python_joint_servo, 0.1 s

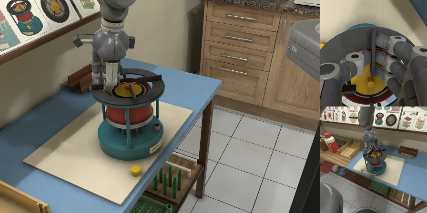R joints 66 55 46 104 124 -46 -62, 568 -309 241, 16 -12 -98, 4 -99 12, 2, tips 0 -15 176, 30 10 177, 0 10 178, -30 10 178. Torso joints 965. Base. Camera 607 543 716, -19 -81 -56, -97 23 0
arm.servo_j([1.150, 0.968, 0.806, 1.812, 2.165, -0.797, -1.087])
arm.gripper.move(0.002)
arm.move_thumb(0.000, -0.015, 0.176)
arm.move_index(0.030, 0.010, 0.177)
arm.move_middle(0.000, 0.010, 0.178)
arm.move_ring(-0.030, 0.010, 0.178)
torso.move(0.965)
base.move(0.000, 0.000, 0.000)

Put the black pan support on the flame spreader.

arm.servo_j([1.147, 0.970, 0.806, 1.808, 2.173, -0.807, -1.089])
arm.gripper.move(0.008)
arm.move_thumb(0.000, -0.019, 0.176)
arm.move_index(0.030, 0.014, 0.177)
arm.move_middle(0.000, 0.014, 0.178)
arm.move_ring(-0.030, 0.014, 0.178)
